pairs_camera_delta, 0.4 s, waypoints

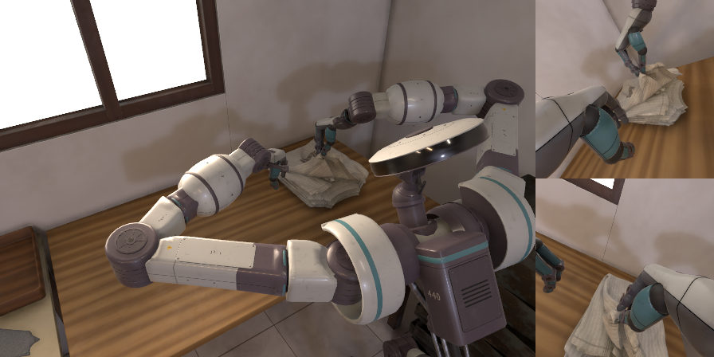R 206 -107 1435, -13 83 54, -50 -53 69, 0, tips 19 48 153, 31 62 155, 6 64 154. L 38 2 1358, 12 68 73, -31 72 -62, 40, tips 21 -28 153, 30 -88 155, 6 -88 154. Base. Camera 962, -3 -81 -58

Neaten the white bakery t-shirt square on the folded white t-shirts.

R: position x=-19 y=+76 z=-33 rotation rx=+6.6 ry=+2.1 rz=-0.6 thumb thumb_x=+6 thumb_y=+31 thumb_z=-14 index index_x=-2 index_y=-21 index_z=-10 middle middle_x=+0 middle_y=-10 middle_z=-5 | L: position x=-39 y=+5 z=-24 rotation rx=-4.6 ry=-8.7 rz=-4.0 thumb thumb_x=+0 thumb_y=+0 thumb_z=+0 index index_x=+0 index_y=+1 index_z=+0 middle middle_x=+0 middle_y=+1 middle_z=+0 | base forward=+0 left=+0 turn_left=+0.0
